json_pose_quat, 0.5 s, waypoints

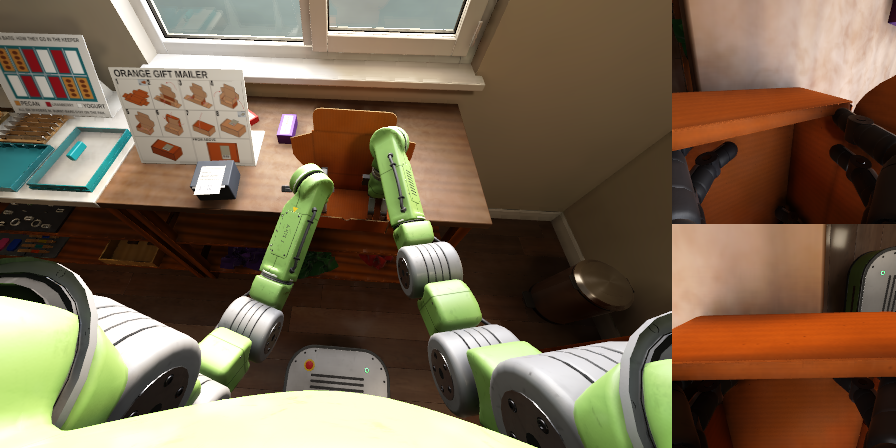R 585 -85 17, 0 1 -100, -100 2 0, 85, tips 18 -50 146, 18 51 146, -18 51 146, -18 -49 147. L 598 97 57, 59 5 -81, 81 3 59, 87, tips 17 48 147, 18 -56 146, -18 -50 147, -18 50 146. Base. Head 4 59. Camera 96 2 697, 52 4 -86, 8 -100 0
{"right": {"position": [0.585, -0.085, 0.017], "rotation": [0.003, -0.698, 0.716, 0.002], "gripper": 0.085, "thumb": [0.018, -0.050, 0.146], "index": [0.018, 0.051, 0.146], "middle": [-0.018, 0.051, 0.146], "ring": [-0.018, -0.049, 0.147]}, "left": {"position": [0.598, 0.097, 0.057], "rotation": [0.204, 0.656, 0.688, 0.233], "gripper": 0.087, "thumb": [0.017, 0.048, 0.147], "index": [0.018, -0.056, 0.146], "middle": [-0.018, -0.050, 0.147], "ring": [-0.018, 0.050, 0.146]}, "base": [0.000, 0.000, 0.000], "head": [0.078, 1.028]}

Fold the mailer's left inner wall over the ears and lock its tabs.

{"right": {"position": [0.582, -0.088, 0.004], "rotation": [-0.001, -0.701, 0.714, 0.000], "gripper": 0.084, "index": [0.018, 0.049, 0.148], "middle": [-0.018, 0.049, 0.146], "ring": [-0.018, -0.046, 0.147]}, "left": {"position": [0.595, 0.106, 0.034], "rotation": [0.185, 0.658, 0.697, 0.219], "gripper": 0.072, "thumb": [0.021, 0.028, 0.145], "index": [0.018, -0.045, 0.146], "middle": [-0.018, -0.051, 0.147]}, "base": [0.000, 0.000, 0.001], "head": [0.078, 1.026]}
